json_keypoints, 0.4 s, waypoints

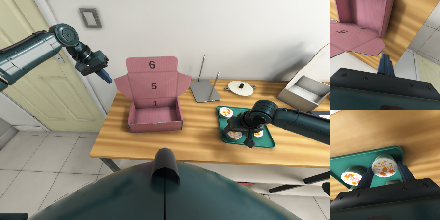R 414 -317 32, 24 -4 -97, 9 100 -2, 66. L 584 252 196, 17 -33 -93, -7 94 -35, 0. Base. Head 0 49. Camera 107 0 535, 66 0 -75, 0 -100 0
{"right": {"points": [384.9, -311.7, 148.0, 410.5, -359.7, 32.7, 418.1, -274.2, 30.8]}, "left": {"points": [564.0, 291.9, 307.4, 583.4, 261.6, 192.5, 584.9, 242.9, 199.4]}, "base": [0.0, 0.0, 0.000], "head": [0.000, 0.850]}

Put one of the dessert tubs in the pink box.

{"right": {"points": [392.1, -302.0, 198.0, 418.2, -348.4, 82.8, 424.9, -265.5, 80.9]}, "base": [0.0, -0.1, 0.000]}
